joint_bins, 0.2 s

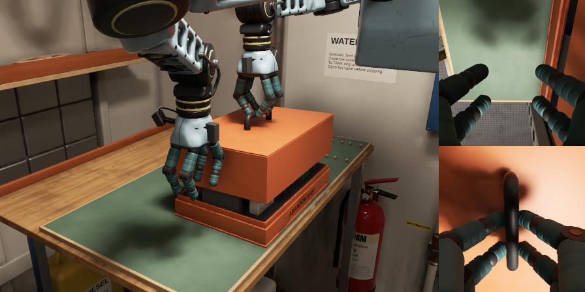R joints 77 26 -92 112 -100 87 87, 355 -23 1127, -6 1 -100, -100 0 6, 7, tips 18 -12 130, 19 12 131, -19 12 131, -19 -11 131. L joints 83 63 -114 126 -112 68 -21, 347 221 1048, 0 0 -100, 1 -100 0, 44, tips 19 30 131, 19 -30 131, -19 -30 131, -19 30 131. Torso joints 938. Base. Camera -77 761 1382, 53 -77 -36, -83 -56 -1

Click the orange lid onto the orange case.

124 127 124 124 123 124 127 0 128 128 128 128 128 128 128 128 128 128 128 128 128 128 128 128 128 128 128 101 128 128 128 128 128 128 128 128 128 128 128 128 128 128 128 128
